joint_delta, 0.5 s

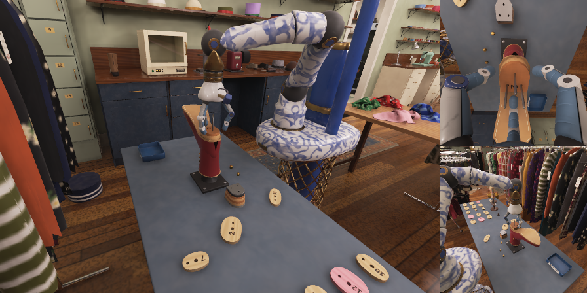R joints -63 48 -80 99 48 77 1, 507 87 990, 1 0 -100, 88 -47 1, 72, tips 0 -44 147, 38 22 146, -38 22 147. Torso joints 508. Base. Camera 803 688 1257, -43 -78 -46, -88 47 4

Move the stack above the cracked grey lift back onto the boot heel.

R464454456426447583515501t500500500i500500500m499500500 B500500500
